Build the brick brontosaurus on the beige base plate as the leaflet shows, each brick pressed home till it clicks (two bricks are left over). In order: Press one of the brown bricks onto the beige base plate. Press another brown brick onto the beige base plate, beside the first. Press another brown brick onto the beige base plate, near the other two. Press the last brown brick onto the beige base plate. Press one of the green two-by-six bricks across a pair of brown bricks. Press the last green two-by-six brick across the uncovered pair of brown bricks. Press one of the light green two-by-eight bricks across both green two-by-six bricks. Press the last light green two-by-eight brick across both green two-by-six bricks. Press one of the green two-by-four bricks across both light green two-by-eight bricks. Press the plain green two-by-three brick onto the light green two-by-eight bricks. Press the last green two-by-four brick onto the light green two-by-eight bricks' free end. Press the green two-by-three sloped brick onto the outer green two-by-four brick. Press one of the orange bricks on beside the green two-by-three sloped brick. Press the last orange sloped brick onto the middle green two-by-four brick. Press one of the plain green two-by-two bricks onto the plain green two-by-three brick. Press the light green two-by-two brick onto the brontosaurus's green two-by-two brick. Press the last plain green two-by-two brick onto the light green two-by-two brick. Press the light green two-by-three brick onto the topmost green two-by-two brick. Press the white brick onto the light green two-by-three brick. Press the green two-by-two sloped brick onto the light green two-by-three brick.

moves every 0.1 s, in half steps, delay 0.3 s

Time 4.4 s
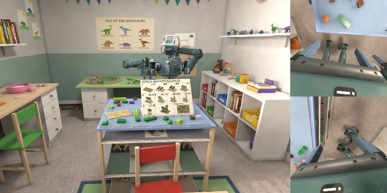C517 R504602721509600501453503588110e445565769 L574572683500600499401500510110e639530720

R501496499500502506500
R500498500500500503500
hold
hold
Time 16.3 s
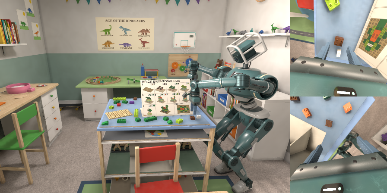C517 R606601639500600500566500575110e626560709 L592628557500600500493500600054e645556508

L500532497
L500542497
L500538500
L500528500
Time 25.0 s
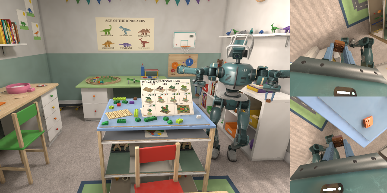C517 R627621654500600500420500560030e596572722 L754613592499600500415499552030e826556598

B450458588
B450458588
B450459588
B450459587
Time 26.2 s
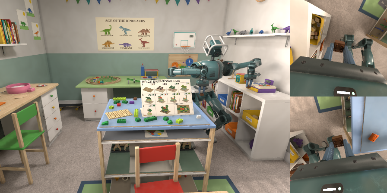C517 R637621660500600500401500487030e568572688 L771613704499600500402499479030e819556759

B462469566
B464471562
B466473559
B468475555
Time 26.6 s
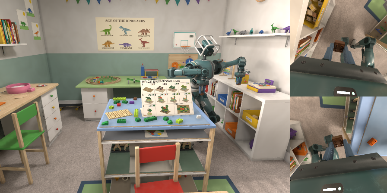C517 R639621663500600500406500467030e566572675 L761613734500600499409499458030e795556799

B471477551
B473480546
B476482541
B478484536
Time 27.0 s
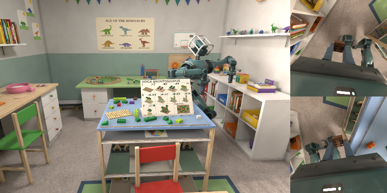C517 R640621666500600500413500451030e566572665 L748613756500600499417499444030e770556827

B481486532
B484488527
B487490522
B490492517
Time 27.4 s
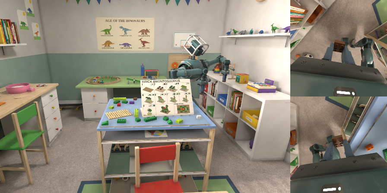C517 R640622667500600500419500441030e567572657 L737613770500600499425499434030e749556844

B493495512
B496498507
hold
hold
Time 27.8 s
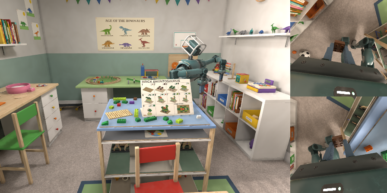C517 R640621668500600500423500436030e568572653 L730613777500600499429500430030e737556852

hold
hold
hold
hold
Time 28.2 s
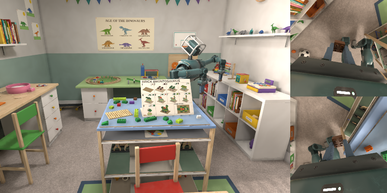C517 R641622669500600500424500436030e568572653 L730613778500600500429499429030e735556853

B497497500
B493494500
B489491500
B486488500
B482484500
B478481500
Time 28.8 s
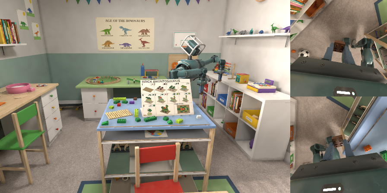C517 R638622668500600500424500436030e567572653 L728613778500600500429499429030e733556853

B475478500
B472476500
B469474500
B466471500
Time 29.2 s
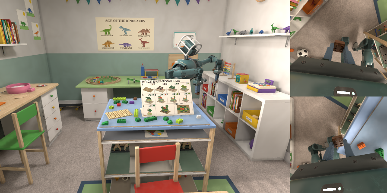C517 R627622667500600500424500436030e557572652 L717613777500600500429499429030e724556852

B464468500
B462466500
B460465500
B458464500
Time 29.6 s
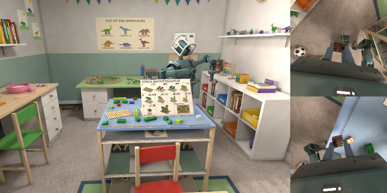C517 R610621666500600500424500436030e540572651 L699613775500600499429499429030e707556851

B456463500
B455461500
B454460501
B454460501
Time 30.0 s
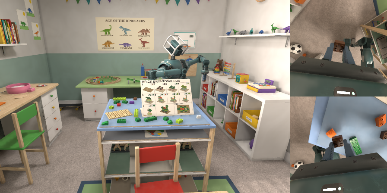C517 R587621664500600500424500436030e517572648 L676613773500600500429499429030e684556849

B454460500
B454460500
B454460500
B454460500
